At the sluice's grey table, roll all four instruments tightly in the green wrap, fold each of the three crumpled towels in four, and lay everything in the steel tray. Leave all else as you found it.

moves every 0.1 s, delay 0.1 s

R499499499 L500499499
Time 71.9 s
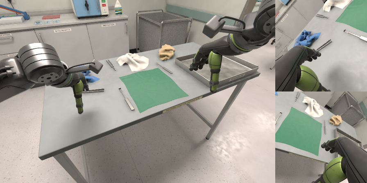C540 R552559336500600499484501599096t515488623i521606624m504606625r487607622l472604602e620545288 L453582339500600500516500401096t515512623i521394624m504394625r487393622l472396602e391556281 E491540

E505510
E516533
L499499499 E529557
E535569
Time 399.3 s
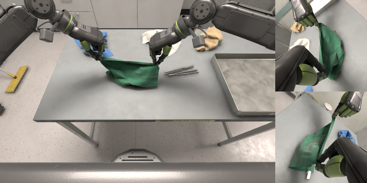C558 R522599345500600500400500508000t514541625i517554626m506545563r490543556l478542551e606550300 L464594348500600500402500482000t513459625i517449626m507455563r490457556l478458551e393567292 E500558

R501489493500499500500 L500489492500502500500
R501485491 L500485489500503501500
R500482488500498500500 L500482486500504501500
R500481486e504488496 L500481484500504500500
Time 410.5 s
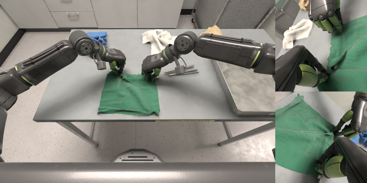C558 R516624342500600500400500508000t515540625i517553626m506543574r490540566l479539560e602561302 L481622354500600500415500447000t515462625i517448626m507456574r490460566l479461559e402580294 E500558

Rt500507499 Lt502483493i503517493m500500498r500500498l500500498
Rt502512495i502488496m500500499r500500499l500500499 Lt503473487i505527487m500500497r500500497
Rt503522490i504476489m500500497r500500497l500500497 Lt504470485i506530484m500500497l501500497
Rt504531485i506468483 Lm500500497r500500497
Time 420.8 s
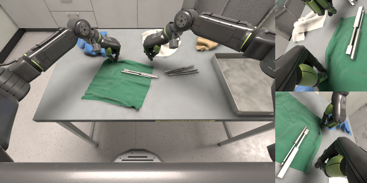C558 R518615366500600500405500530000t509550621i520542622m506544568r490541561l479540555e594557308 L473622374500600500415500447000t515460625i517448626m507455563r490457556l478459551e410578301 E500558

R504494498t503475503i500526504m500500505r500501503l500499504 L499499498t499513500i498485500m500501507r500502508l501503506
R504495498t502480501i499521501m500500504r500500502 L499498498t499515500i497482499m500500506l501501507
R504495498t502490500r500500502 L499498498i497484500m499500506r500500504l500500504
R504496498i499505499 Lt500505500i499494500m499501503r500500502l500500502
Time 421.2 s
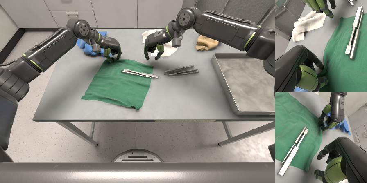C558 R519613366500600500405500531016t512525624i519568627m506544574r490541564l478539559e595556307 L473622374500600500415500447012t515472624i516434625m507456571r490460564l479461558e410578301 E500558

Ri498500499r500499501 L499499499m500500502r500500502l500500501
Rr500499501 Li500501500
Rt501500500i498499499 Li500501500
Rt501501501
Ri498500500 L500498499
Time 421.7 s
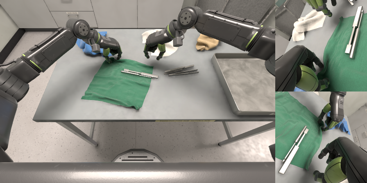C558 R520612366500600500405500530018t513523623i517570626m506544574r490540566l478539559e596556307 L473622374500600500415500447016t515475624i515431625m507457574r490460566l479461560e409578301 E500558

Ri499500500 L500496499
Rt501501500i499500500 L499493499
Rt501500500 L498489499
L496485499
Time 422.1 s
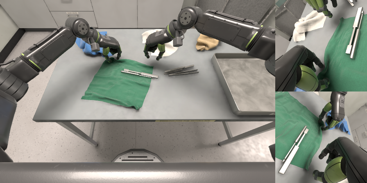C558 R520612366500600500405500530017t514524624i516570626m506544574r490540566l478539559e596556307 L472621374500600500415500447016t515475624i515431625m507457574r490460566l479461560e409577301 E500558

R500498499 L491481498
L486480498
L482481498
L482483498
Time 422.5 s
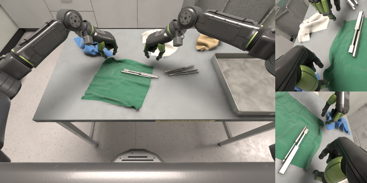C558 R520612366500600500405500530017t515524624i515570626m506544574r490540566l478539559e596556307 L468613373500600500415500447016t515475624i515431625m507457574r490460566l479461560e406574300 E500558

L485488498
L491492498e495493499
L496496499
hold
